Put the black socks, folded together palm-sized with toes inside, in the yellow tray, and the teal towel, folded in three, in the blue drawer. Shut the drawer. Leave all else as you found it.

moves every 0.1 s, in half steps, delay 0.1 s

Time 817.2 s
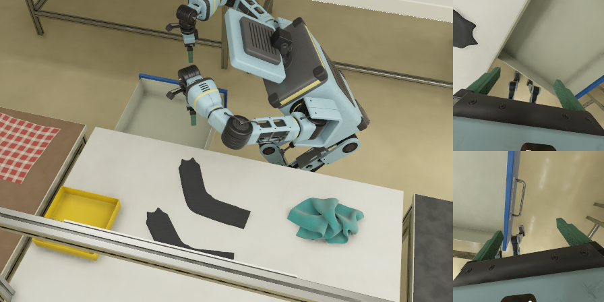C552 R459886690500600500481500598110e509843748 L467882593500600500481500598110e512838531

hold
R500496500 L500496500
R500486500e494510500 L500484500e494512502
R500472500e491510499 L501470502e492514503
R500462500e495496497 L500462500e495498504
R500452500e494486496 L502454499e498490507
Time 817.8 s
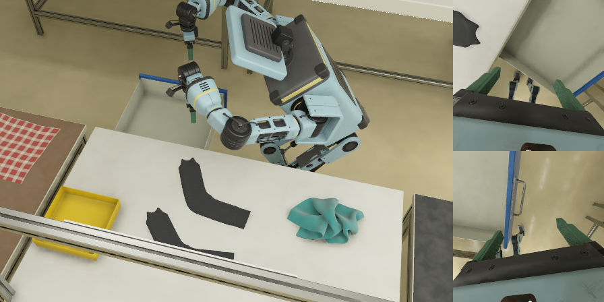C552 R459881690500600500481500598110e508844748 L467877593500600500481500598110e511839531

R500442500501500502500e494482494 L500442500499500503500e497484511
R500448500e496480493 L500448500e497480509
R500458500e496476495 L500458500500500500500e501478508
R500460500e499474496 L498460501e501476508
R500466500e499476498 L500466500e500476506
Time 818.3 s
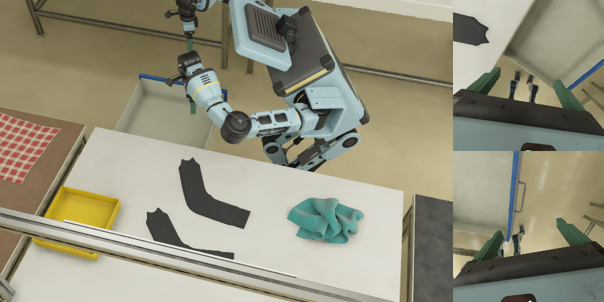C552 R459867690499600500481500598110e506839746 L467864593499600500481500598110e511835534

R500464500e497476497 L500466500e500476506
R500468500e499480496 L500466500e503480508
R500464500e498478494 L500464500e501478510
R500458500e500470494 L500460500e503472508
R500454500e500468494 L500456500e503470509
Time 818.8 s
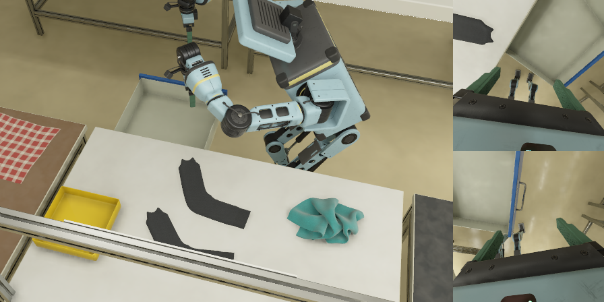C552 R459857690499600500481500598110e506832745 L467853593499600500481500598110e512828536

R500458500e500470494 L500458500e502474512
R500466500e500476494 L500464500e502482512
R500476500e500482494 L500476500e504488511
R498490501499500498500e500492494 Le504492507
Re499502496 L498502501499500498500
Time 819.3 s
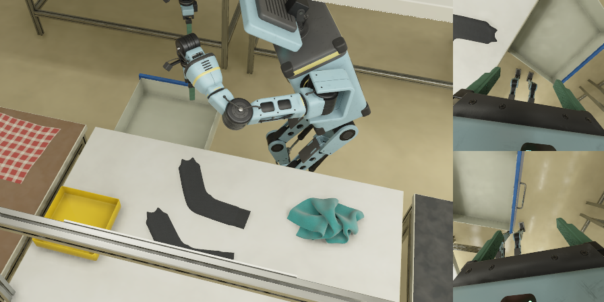C552 R459848690500600500481500598110e506825743 L467844593500600500481500598110e512822539

R500504500
L500498500
hold
hold
B501500502
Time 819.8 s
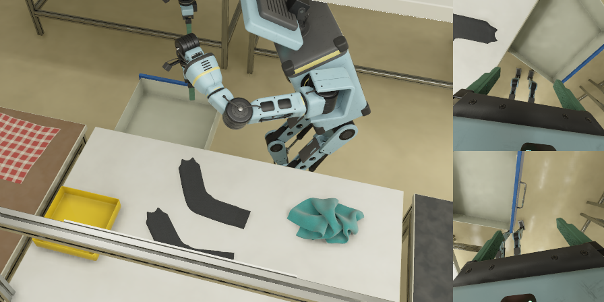C552 R459848690500600500481500598110e506826743 L467845593500600500481500598110e512822539

B504500510
B508501520
B512501531
B517501541
B520502550
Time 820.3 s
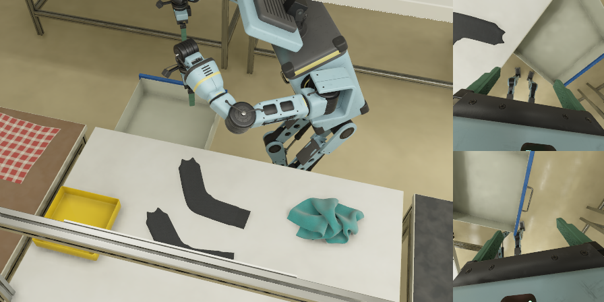C552 R452848679500600500474500597110e496826737 L466845582500600500474500596110e515822534

B523503558
B526503564
B528503569
B530504574
B531504577
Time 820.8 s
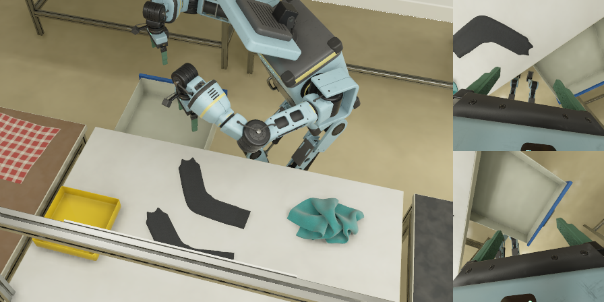C552 R429848633501600500449500586110e455826698 L469845544500600500449500586110e529822509

B531504578
B531504579
B531504577
B529503573
B527503569
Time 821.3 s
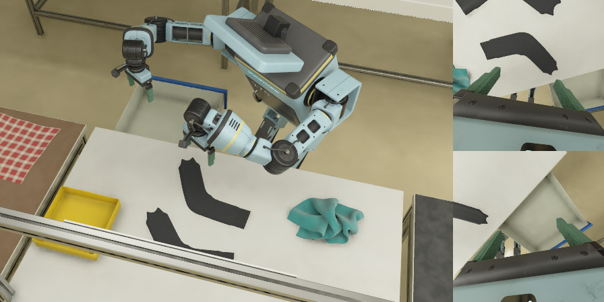C552 R419848583501600500428500570110e429826658 L481845508500600500428500569110e547822492

B525503563
B523503556
B519502548
B515501538
B511501528
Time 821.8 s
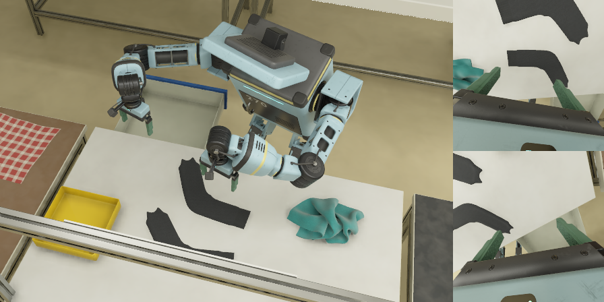C552 R421848542500600501415500553110e415826615 L499845481500600500415500552110e567822479

B508500518
B503500508
hold
hold
hold
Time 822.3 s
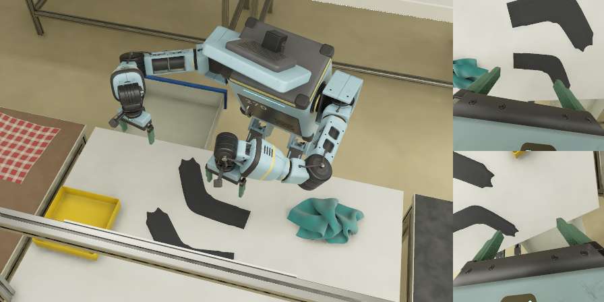C552 R423848534500600500413500549110e413826603 L503845477500600500413500548110e573822477

hold
R499502498
hold
hold
R508522479500508500492e501496491 L503524482500494500492e515498495
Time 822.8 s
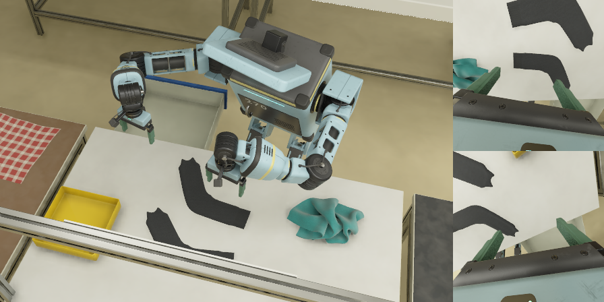C552 R423848534500600500413500549110e413826603 L503845477500600500413500548110e573822477

R512548454499514498481e503490478 L503552463501490502481e526496489
R517564436499518498500e506490466 L506570448501486502500e536494488
R519570430497522499485e509504457 L507574445501484502489e530494490
R521572430497524499500 L506576443501484502500e523510492
R519574430497522499489 L505580444501484504489e511530494
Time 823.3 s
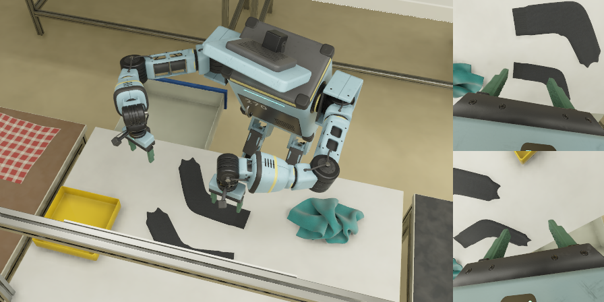C552 R427863519502600500421501562079e414825596 L504860465499600501407499538080e579821475

R519574429497522499500 L505580444501484504500e509538497
R520572428497522499489 L506578443501484502489
R521574430497522499500 L506578443499482503500
R520574428496524499489 L505576446499484503489
R519574429496524499500 L507578445499484503500
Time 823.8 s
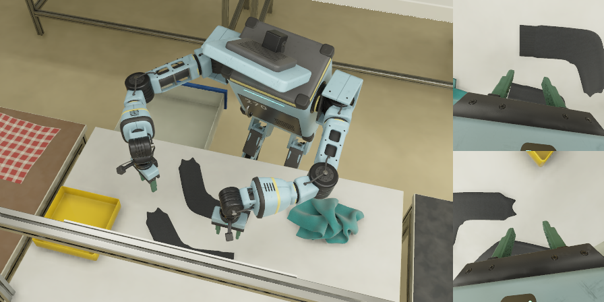C552 R433883500503600498436503577050e420833580 L506882450497600501403496523051e580831475

R519572430497522499494 L505576446499484503493
R517560442498518501500 L504564454499486503500
R513546456498514501500 L503548465499490503500
R507524477 L502526480
R502508493498502501500 L498508494500498500500
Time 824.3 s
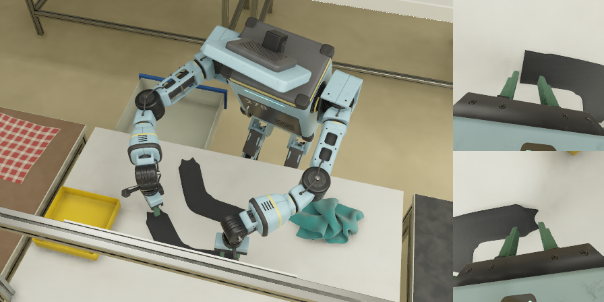C552 R438899485503600496450505587040e431840565 L507899438495600501401495511040e576839477

hold
hold
hold
R502504499 L499504498
R502510499500502500500 L499508498
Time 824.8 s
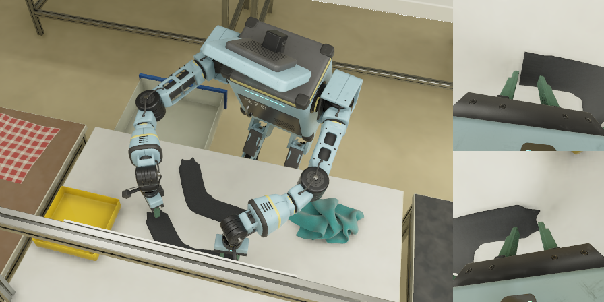C552 R438900485502600495451505587040e432841564 L507900437495600501401495510040e575840477

R502512499 L497512499
R502510499500502500500 L497512499
R503512501 L496510501498498501500
R503512501500502500500 L497510499
R500512500 L499510498
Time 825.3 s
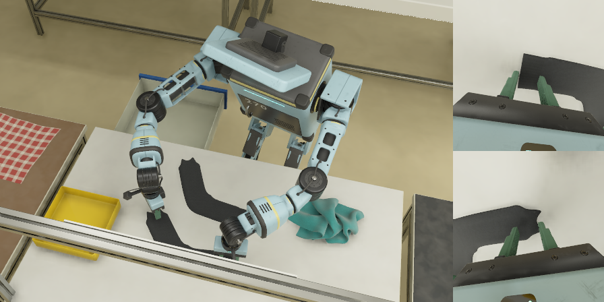C552 R438903485502600496452505588040e432842564 L506903437495600500401495509040e574841478

R500512500 L498512501
R500512500 L498512501
R500510500 L500512500
R500510500 L502510499
R500510500 L500510500
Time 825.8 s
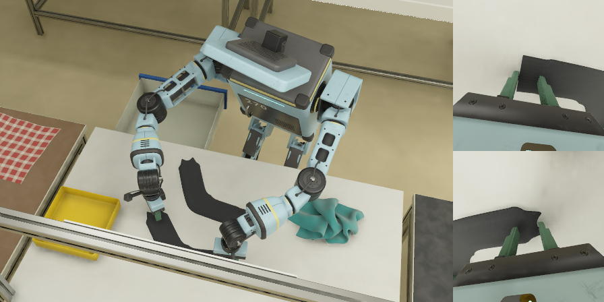C552 R438906485502600496453505588040e432844564 L506906437495600500401495509040e573843479

R500512500 L500512500
R500512500 L500512500
R500496500 L500500500
hold
hold
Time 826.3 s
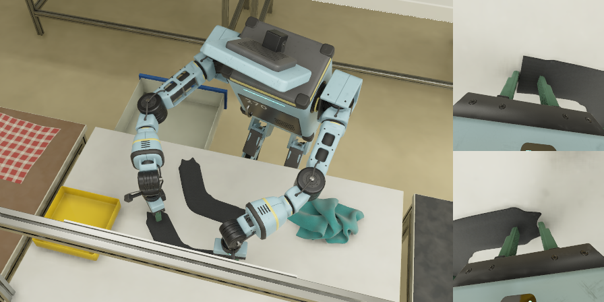C552 R438907485502600496452505588040e433844564 L506906437495600500401495509040e573843479

hold
hold
hold
R500504500
R500508500
R500510500
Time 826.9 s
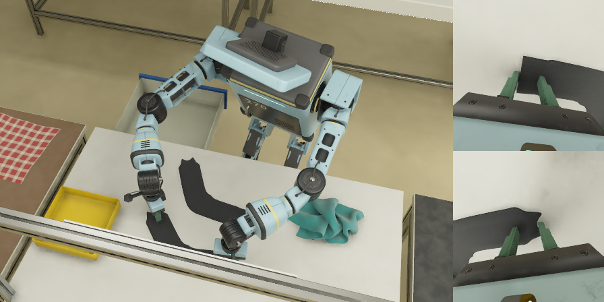C552 R438907485502600495453505588040e433844564 L506906437495600500401495509040e573843479

R500500500
hold
hold
hold
hold
hold
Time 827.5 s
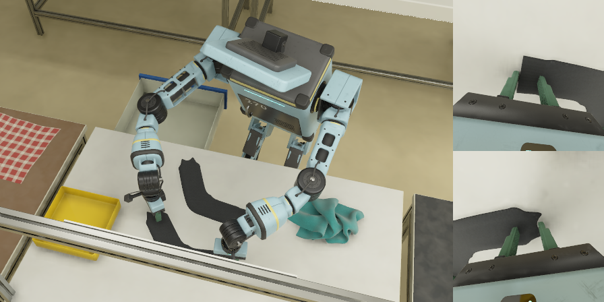C552 R438907485502600496453505588040e433845564 L506906437495600500401495509040e573843479

R500502500500500500490 L500502500499500498490
R500504500503500501490 L500504500499500496490
R500504500505500503490 L500504500501500496490
R500504500505500503490 L502504499500500494490
R500504500504500501490 L502504499500500494490
R500504500505500503490 L502504499500500494490
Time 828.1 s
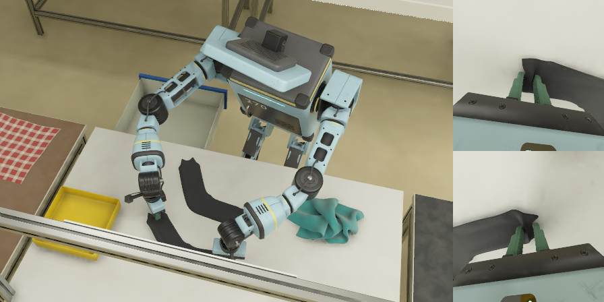C552 R438907485501600498452502588021e434844563 L506906437497600500400497509020e571843480

R498504501505500503491 L502504499498500494491
R498504501505500503495 L502504499498500494495
hold
hold
hold
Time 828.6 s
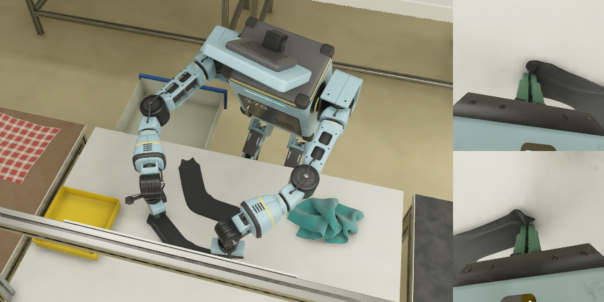C552 R438907484500600501452499588003e436844561 L506906437501600499400501509004e568842481

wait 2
R503474516 L503478509
R508446531500502500500 L502450520
R516432549497504499500 L501436535501502504500
R524440566495506497500 L502444552502506506500
R528456579492510496500 L503460560503512509500
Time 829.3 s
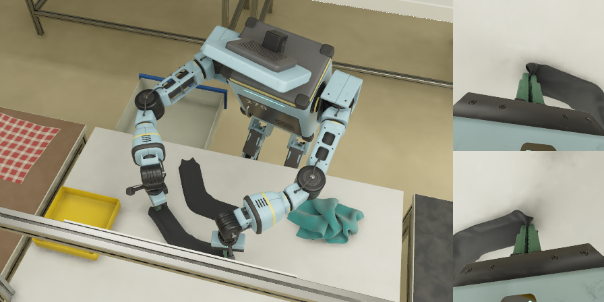C552 R440898491500600500453500588003e429840567 L506898441500600499401501510004e574839478

R531476589490514495500 L503478566504516511500e551500483
R535492592487516494500 L503492573504516513500e551506487
R535498594487516494500 L503496573505518515500e546512491
R535500594487516494500 L503500573507518515500e538516494
R534500590487514494500 L502502571506516513500
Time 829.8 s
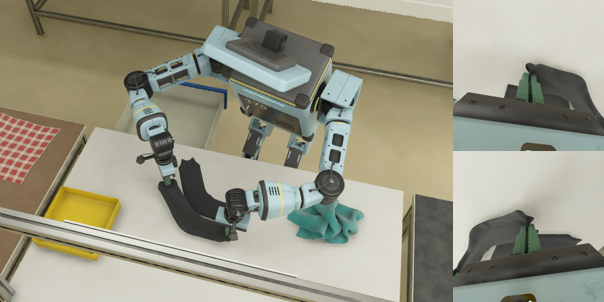C552 R449892514503599489465511593003e417840591 L507892460489599502403489524004e588840474

R528500577490512495500 L500500559506514511500
R521502558492510496500 L502500544505512509500
R513502532 L502502525
R504500511499502498500
R500500500
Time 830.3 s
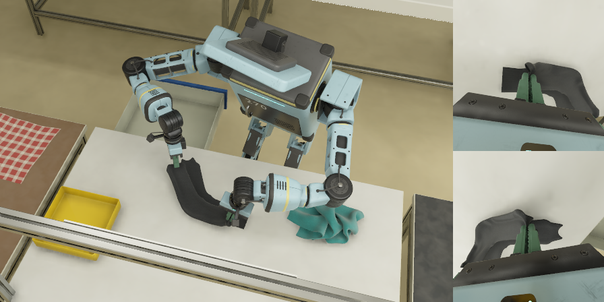C552 R455892532504598480475520595003e413840610 L507892473481598507408480534004e595843473

hold
hold
hold
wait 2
R512512511503500501500 L513512513
R524524522504500501500 L527524525501502502500
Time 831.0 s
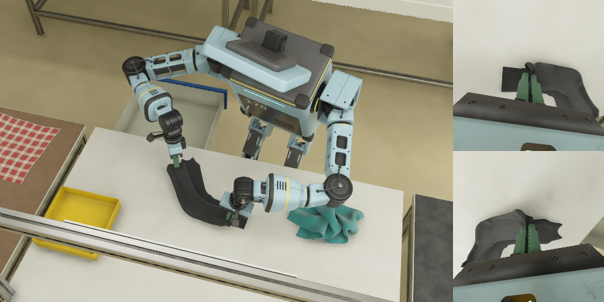C552 R455892532505598480475520595003e413840610 L507892473481598508408480534004e594844473

R530530526504500501500 L535532529
R532528527504500501500 L534530527
R530530528504500501500 L535532529
R530530526504500501500 L532530527500502500500
R529526524504500501500 L532528525
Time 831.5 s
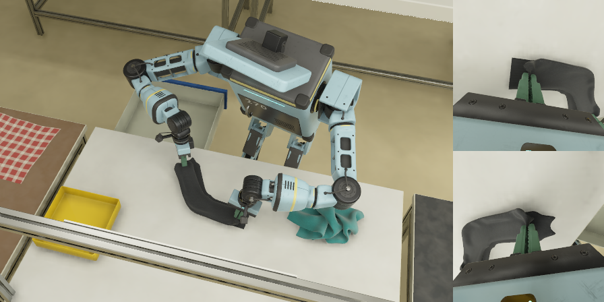C552 R463899539504599484475516595003e414844610 L516900481480598508409479534004e604848474

R525518519505498503500 L528524522500500500518e528506501
R525484498507492502500e501494466 L518514515500500500500
R525448473509484501500 L506498504500500500525
R529430453512476504500 L506480498
R534428443515470506500 L513466496
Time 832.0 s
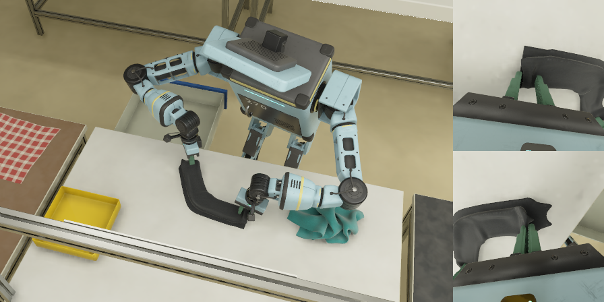C552 R470897540503599490469511594003e415844602 L521904485480598507409479535034e609850474

R538436437515468508500 L529444492499500498500
R540450436515466508500 L545428489499500496500
R540464436515466508500e548464398 L557422488498500494500
R538476437514466510500e553450405 L565428487497500491503
R538494437515468512500e559454411 L569432486497500491500
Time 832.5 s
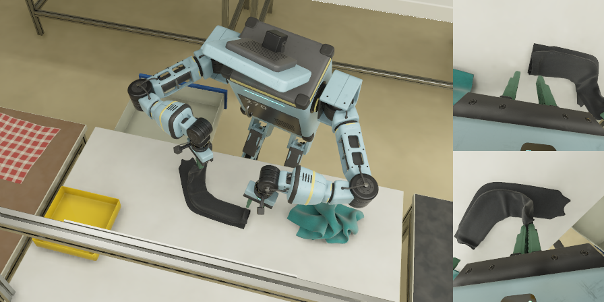C552 R480882524497600504441495581003e425836573 L531888483483598506408481535034e617842473

R537512439515468514500e565460417 L572434487496500489500
R535526440513468515500e570476426 L573434486496500489500
R535536440511468515500e578486430 L573432486496500489500
R535542440510468518500e584498434 L573434484496500489500
R535548440510468518500e589512439 L571438485496500489503
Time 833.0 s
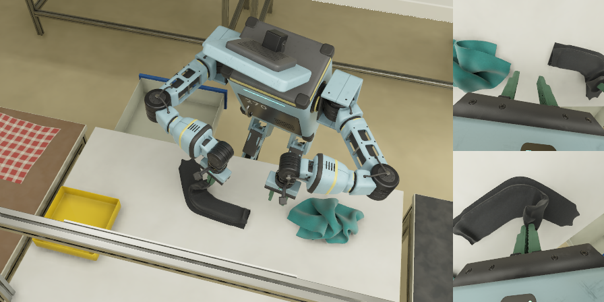C552 R490886507481597515422476557003e444827551 L551869480492600503407491536037e630831475

R536558442510470518500 L559446489497500491500
R531564448508472516506 L544460492497500492500
R520552466504480511500 L523478494
R510536484500490506524
R503514495
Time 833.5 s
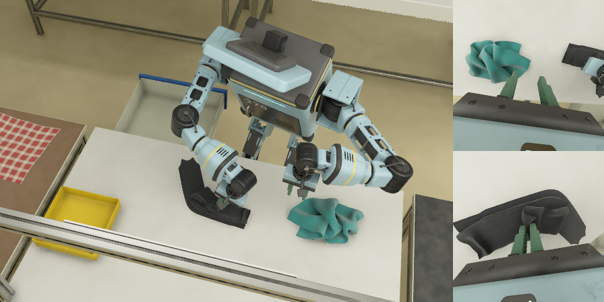C552 R499900493463591516415459533008e466833538 L565857477499600500407499536040e639825478

R500494500497500499516
R494462508497506497500
R486444521498512494500e462460513
R474454542497522491500e437464527 L501500502
R463478561494530487500
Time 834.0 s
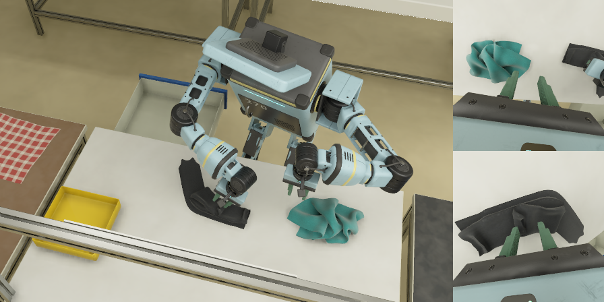C552 R498895495464592515415461536039e463829539 L564857477499600500407499536040e639825478

R457492569491534486500
R459496568491534484500
R460500570491534486500
R459500568489536487500
R459500568489536487500
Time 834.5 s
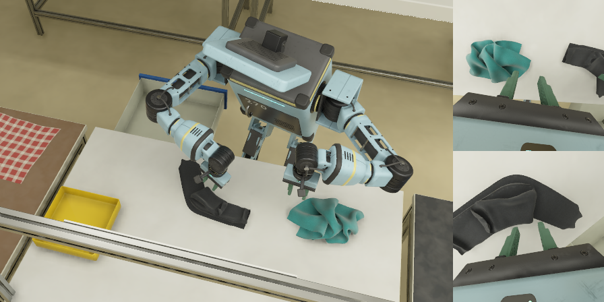C552 R487892512481597516426476563039e440828554 L565857477499600500407499536040e639825478

R459500568488534489500
R459500568488534489500
R459502566486534490500
R459502566487534492500
R459502568487534494500
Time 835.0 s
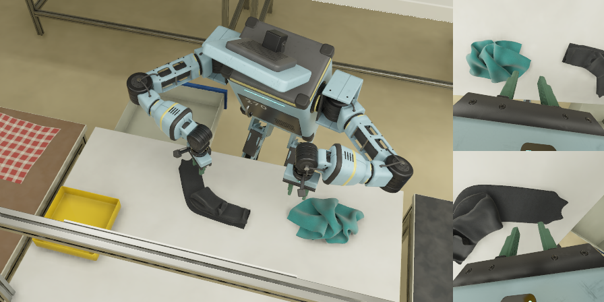C552 R475892533497600506453494588039e418830584 L565857477499600500407499536040e639825478

R461510566485532494500e466500608
R464522558486528496500
R478542535491518497500
R492554513497506499500
R498538501
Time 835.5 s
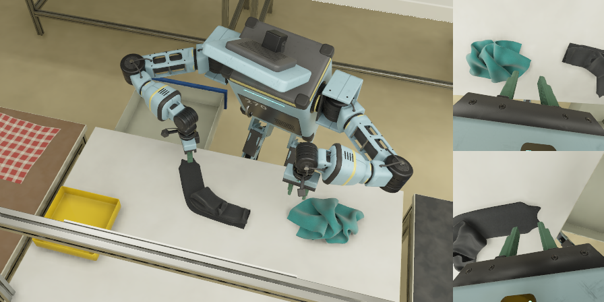C552 R466897546501600495475505597039e413832604 L565857477499600500407499536040e639825478

hold
R500502500
hold
hold
R502504499
